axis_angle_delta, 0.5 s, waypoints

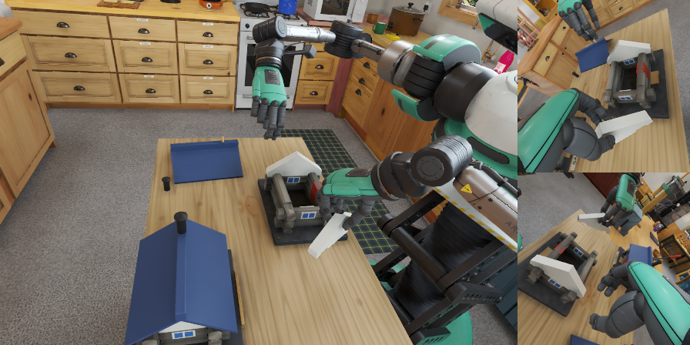R 467 -298 914, 10 1 -100, 25 97 4, 36, tips 15 21 125, 24 73 125, 6 72 126, -10 40 65, -22 40 58. L 459 -14 885, 0 0 -100, -33 94 0, 14, tips 15 -31 124, 24 -61 125, 6 -61 125, -10 -41 57, -22 -41 52. Base. Camera 798 275 1280, -39 -70 -60, -90 42 10

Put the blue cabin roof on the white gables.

right position: 8.0 -8.9 -2.9; rotation: -0.10 0.70 0.71 5.6; gripper: 3.6; thumb: 0.0 0.0 0.0; index: 0.0 -0.1 0.0; middle: 0.0 0.0 0.0; ring: 0.0 0.0 0.1; little: 0.1 -0.1 0.1
left position: -1.0 -6.7 2.6; rotation: -0.01 0.01 -1.00 21.6; gripper: 0.0; thumb: 0.1 -1.3 -0.4; index: -0.1 0.7 -0.2; middle: 0.0 0.6 -0.3; ring: 0.0 -0.1 -0.1; little: 0.0 0.0 0.0
base: 0.0 0.0 0.0
